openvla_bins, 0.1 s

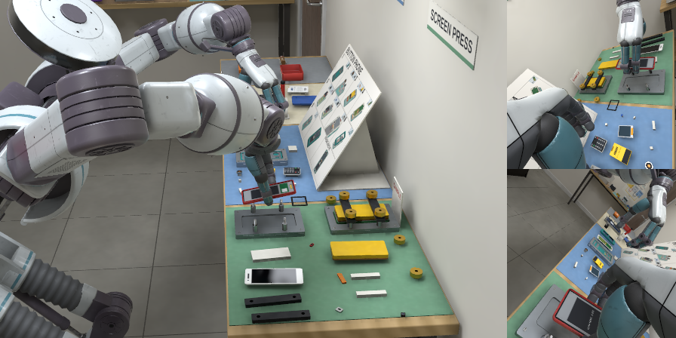R 29 46 1544, 22 87 44, -6 -44 90, 53, tips 22 19 153, 30 93 155, 6 93 154. L 15 -143 1786, 2 89 45, -74 -29 61, 69, tips 21 -13 153, 30 -103 155, 6 -103 154. Camera 838, -2 -89 -45

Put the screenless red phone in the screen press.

128 137 133 128 128 128 83 128 128 128 128 128 128 128 128 128 128 128 128 128 128 128 149 128 128 128 128 128 128 128 128 128
